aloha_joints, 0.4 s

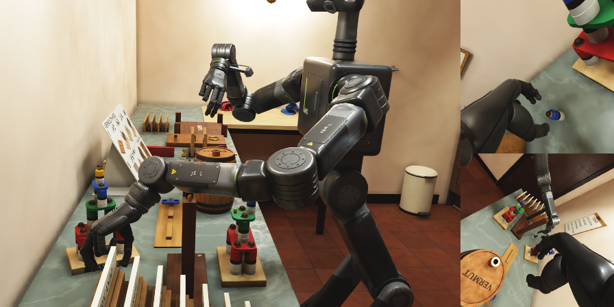R joints 48 45 -20 129 91 -88 -32, 360 -140 342, 34 12 -93, -3 99 11, 39, tips 15 20 124, 24 73 126, 6 74 126, -10 40 66, -21 39 60. L joints 58 44 -69 77 32 -63 49, 600 351 91, -1 21 -98, -98 -19 -4, 49, tips 15 -15 124, 24 -79 126, 6 -79 126, -10 -40 66, -21 -39 59. Torso joints 390. Base. Camera 447 1211 602, -11 -95 -28, -99 10 5
[1.018, 0.767, -1.204, 1.337, 0.550, -1.096, 0.848, 0.51, 0.015, -0.015, 0.124, 0.024, -0.079, 0.126, 0.006, -0.079, 0.126, -0.010, -0.040, 0.066, -0.021, -0.039, 0.059, 0.830, 0.792, -0.358, 2.245, 1.589, -1.530, -0.559, 0.40, 0.015, 0.020, 0.124, 0.024, 0.073, 0.126, 0.006, 0.074, 0.126, -0.010, 0.040, 0.066, -0.021, 0.039, 0.060, 0.390, 0.000, 0.000, 0.000]

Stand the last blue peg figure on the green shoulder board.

[0.972, 0.739, -1.209, 1.277, 0.510, -1.033, 0.867, 0.22, 0.015, -0.029, 0.124, 0.024, -0.065, 0.126, 0.006, -0.063, 0.126, -0.010, -0.041, 0.065, -0.021, -0.039, 0.059, 0.830, 0.792, -0.358, 2.245, 1.589, -1.530, -0.559, 0.41, 0.015, 0.020, 0.124, 0.024, 0.073, 0.126, 0.006, 0.074, 0.126, -0.010, 0.040, 0.065, -0.021, 0.039, 0.060, 0.390, 0.000, 0.000, 0.000]
